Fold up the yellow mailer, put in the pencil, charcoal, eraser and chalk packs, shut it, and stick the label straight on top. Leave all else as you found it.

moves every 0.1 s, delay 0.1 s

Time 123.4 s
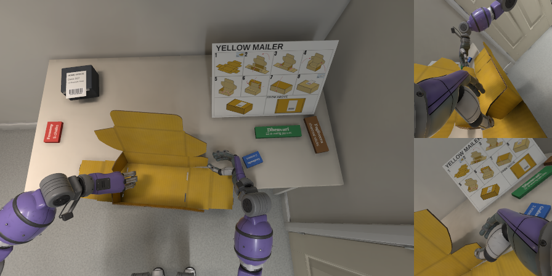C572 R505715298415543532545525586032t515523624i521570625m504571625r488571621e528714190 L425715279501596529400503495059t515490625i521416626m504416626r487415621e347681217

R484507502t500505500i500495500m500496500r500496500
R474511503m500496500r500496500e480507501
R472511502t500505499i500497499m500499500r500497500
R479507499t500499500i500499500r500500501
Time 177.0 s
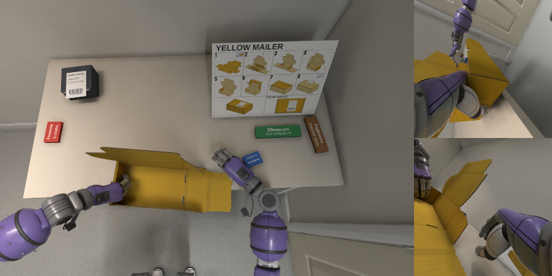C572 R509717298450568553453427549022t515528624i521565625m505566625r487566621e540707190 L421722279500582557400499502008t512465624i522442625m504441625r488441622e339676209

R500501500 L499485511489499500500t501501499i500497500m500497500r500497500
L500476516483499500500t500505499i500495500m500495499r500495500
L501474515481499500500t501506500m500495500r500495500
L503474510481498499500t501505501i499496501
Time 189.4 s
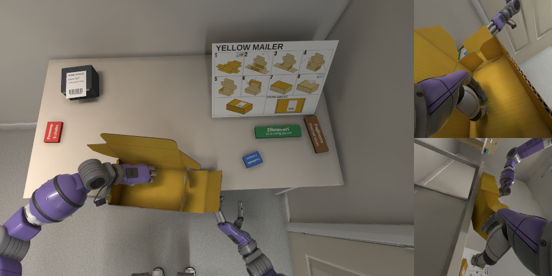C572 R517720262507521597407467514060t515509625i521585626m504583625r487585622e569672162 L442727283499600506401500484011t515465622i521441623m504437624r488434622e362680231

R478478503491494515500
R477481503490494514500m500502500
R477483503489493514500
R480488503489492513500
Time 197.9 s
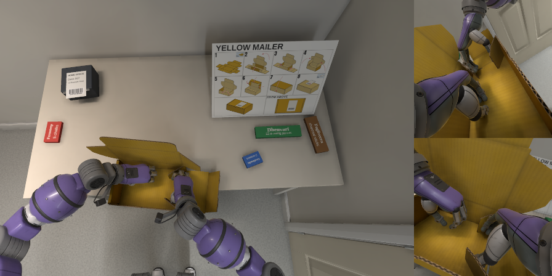C572 R469721274466594503510500600058t515511624i521583626m504583625r487584622e539702203 L442727283499600506401500484011t515465622i521441623m504437624r488434622e362680231

Re474523485
Re473521486
Re481514491
hold
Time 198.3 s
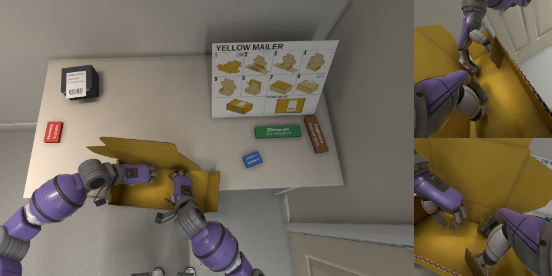C572 R469721274465594503510500600058t516511624i521583626m504583625r487584622e529711198 L442727283499600506401500484011t515465622i521441623m504437624r488434622e362680231

Rt500499500
Ri500501499
hold
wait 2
Rt499498500
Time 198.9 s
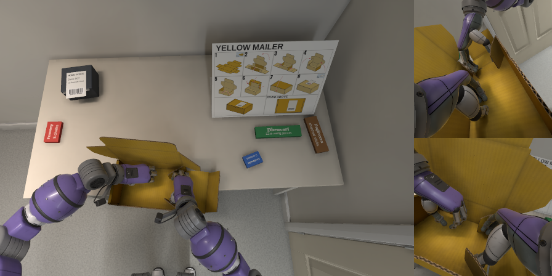C572 R469722274466594503510500600059t515510624i521583625m504583625r487584622e529711198 L442727283499600506401500484011t515465622i521441623m504437624r488434622e362680231

Ri500501501
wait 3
Rt500499500
hold
hold
Ri501501500
hold
hold
Rt499500500
Rt499500500
Rt500500499i500500499
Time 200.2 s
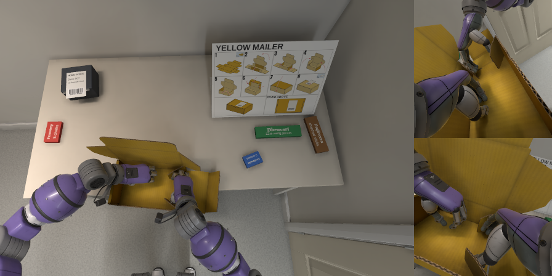C572 R469722274466594503510500599058t514510624i522584626m504583625r487584622e529711198 L442727283499600506401500484011t515465622i521441623m504437624r488434622e362680231

Rt501500500
hold
hold
Rt501499500i499501501
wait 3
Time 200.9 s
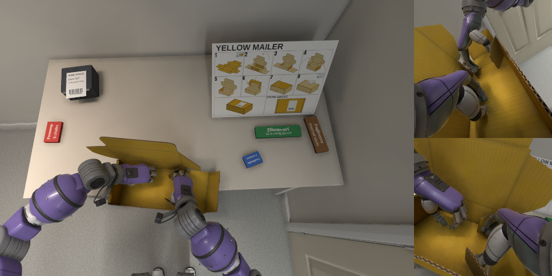C572 R469722274466594504510500600058t514511624i520583626m504583625r487584622e529711198 L442727283499600506401500484011t515465622i521441623m504437624r488434622e362680231

hold
hold
Rt502499500
Ri501500500
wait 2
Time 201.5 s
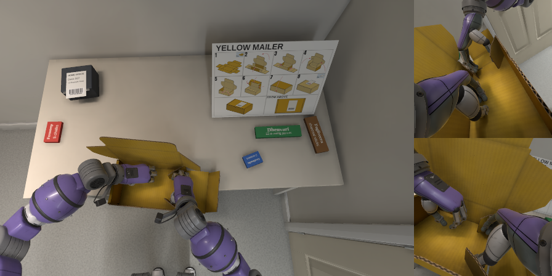C572 R469722274466594504510500599059t515510625i521583626m504583625r487584622e529711198 L442727283499600506401500484011t515465622i521441623m504437624r488434622e362680231

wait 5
Rt500499501i500501500
Ri500501499
hold
Rt500499500
Rt500505499i500497500m500498499
Rt501512498i500493500m500496499
Rt501517498i500490500m500495499
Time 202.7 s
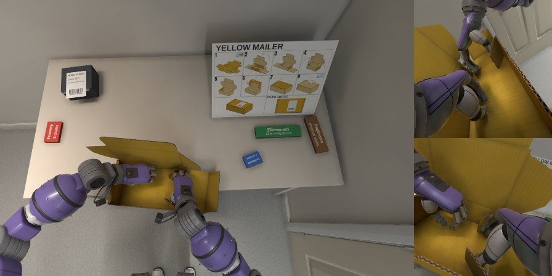C572 R469722274466594503510500600055t515512625i521582625m504582625r487584622e529711198 L442727283499600506401500484011t515465622i521441623m504437624r488434622e362680231

Rt501509499i500496500m500498500
Rt500499500i500501500m500501500
Rt500493501i500505501
Rt500492501i500505501m500502501
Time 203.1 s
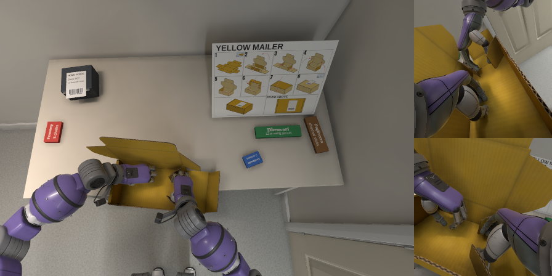C572 R469722274466594504510500599040t516523623i521576625m504580625r487584622e529711198 L442727283499600506401500484011t515465622i521441623m504437624r488434622e362680231

Rt500493501i500504501m500502501
Rt500494501i500503500
Rt500495500i500503500m500501500
hold
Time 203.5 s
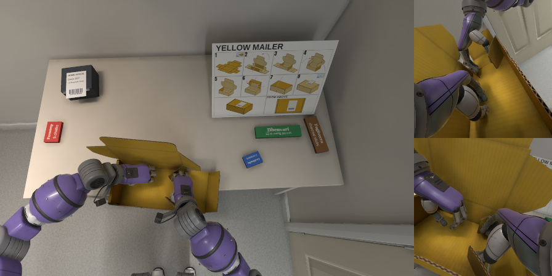C572 R469722274466594503510500599051t515515625i521580626m504582625r487584622e529711198 L442727283499600506401500484011t515465622i521441623m504437624r488434622e362680231

Rt500497500m500501500
hold
Ri500502500
Rt500498500
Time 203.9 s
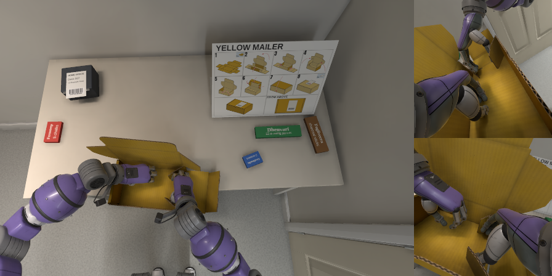C572 R469722274466594503510500599054t515513625i521581626m504583625r487584622e529711198 L442727283499600506401500484011t515465622i521441623m504437624r488434622e362680231

hold
hold
R510500500
R521500500
R527499499
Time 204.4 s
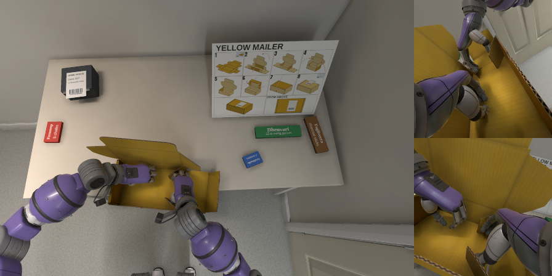C572 R472721274466594503510500600055t515512625i521582626m504583625r487584622e532710196 L442727283499600506401500484011t515465622i521441623m504437624r488434622e362680231

R529499498
R531496497500499499500
R529493496500498499500t500499500
R520485494500493496500
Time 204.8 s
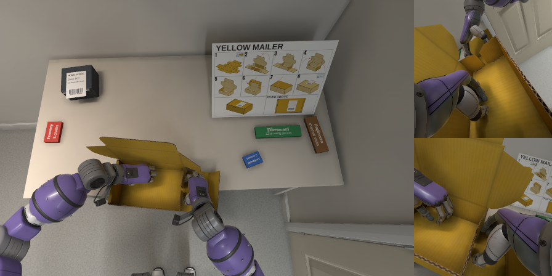C572 R484720272466594504509499600056t515511625i521582626m504583625r487584622e542706191 L442727283499600506401500484011t515465622i521441623m504437624r488434622e362680231

R512478492500488492500
R507474492500485491500
R506474491500484491500t500498500i500502500m500501500r500501500
R507476492501484491500
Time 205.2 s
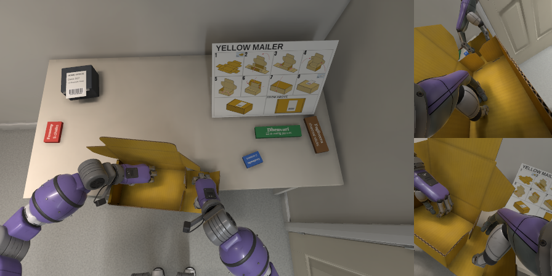C572 R490710268476597499491499600057t515511625i521583626m504583625r487584622e550697195 L442727283499600506401500484011t515465622i521441623m504437624r488434622e362680231

R509481493501484491500m500501500
R513486494501484493500
R517492496502484495500
R519498497503483496500
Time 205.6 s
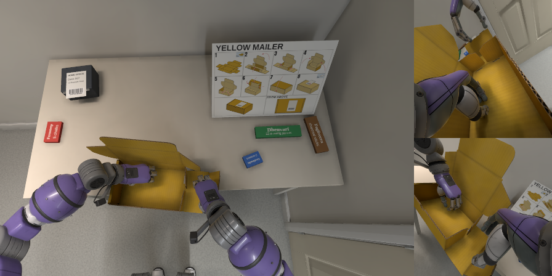C572 R495703264488599497468499595060t515509625i521584626m504584625r487585622e557690195 L442727283499600506401500484011t515465622i521441623m504437624r488434622e362680231

R521500497503482496500
R522501497503483496500
R522501498503483496500
R522502498504483496500
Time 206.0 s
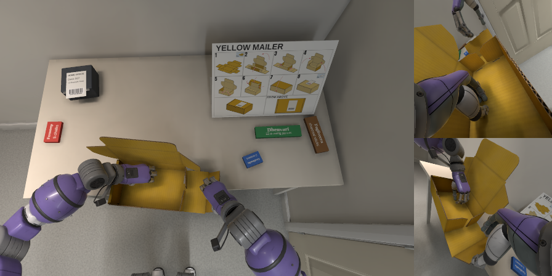C572 R504702262495600500445497583060t515509625i521584626m504584625r487585622e563682188 L442727283499600506401500484011t515465622i521441623m504437624r488434622e362680231

R522502498504483496500
R522502497503483496500
R522501497503483495500
R521501497503483495500
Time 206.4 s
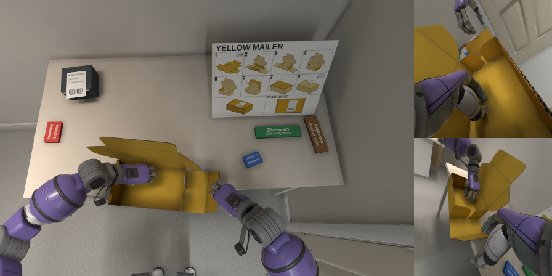C572 R514703261500600505425497566060t515509625i521584626m504584625r487585622e567677183 L442727283499600506401500484011t515465622i521441623m504437624r488434622e362680231

R521502498503483496500
R519505498503483496500
R515507498504484495500
R512511498509488494500
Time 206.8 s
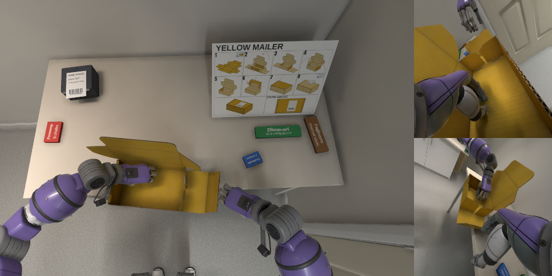C572 R522704260505599511411499546060t515509625i521584626m504584625r487585622e569675180 L442727283499600506401500484011t515465622i521441623m504437624r488434622e362680231

R508515498514492495500
R504519498516494495500
R502521499516495494500
R501521499516496494500
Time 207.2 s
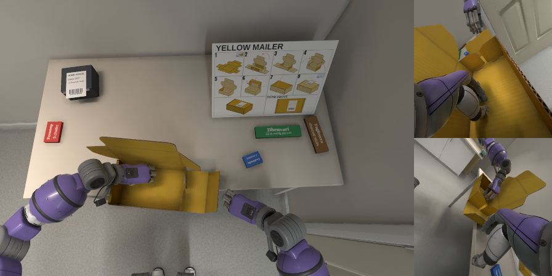C572 R526710259510594532406498534060t515509625i521584626m504584625r487585622e565682170 L442727283499600506401500484011t515465622i521441623m504437624r488434622e362680231

R501522499516495495500
R501523499516495495500
R501523500516495494500
R499524499517495494500
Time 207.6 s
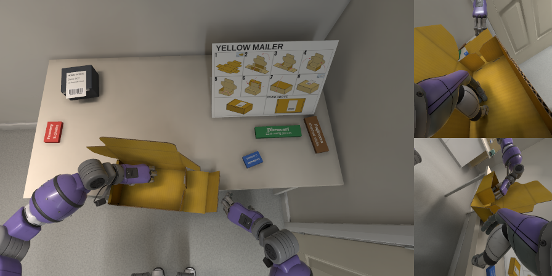C572 R526719259514583554404498527060t515509625i521584626m504584625r487585622e558691158 L442727283499600506401500484011t515465622i521441623m504437624r488434622e362680231

R498524499517495495500
R496527499517496495500
R494529499517497495500e473517477
R489531498517498496500
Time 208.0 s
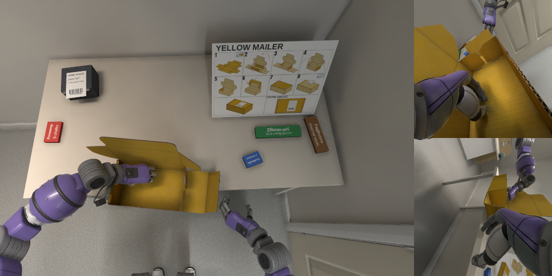C572 R525729259516565574402500521060t515509625i521584626m504584625r487585622e548697148 L442727283499600506401500484011t515465622i521441623m504437624r488434622e362680231

R485534498518499497500
R484535498517499496500
R485534498516500496500
R491520500511500497500
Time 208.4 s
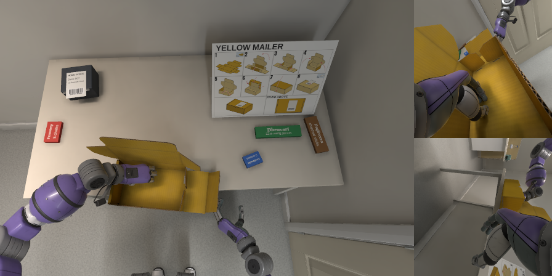C572 R519742259517544588402500519060t515509625i521584626m504584625r487585622e534705141 L442727283499600506401500484011t515465622i521441623m504437624r488434622e362680231

R497507501
R500501501
hold
R497501501
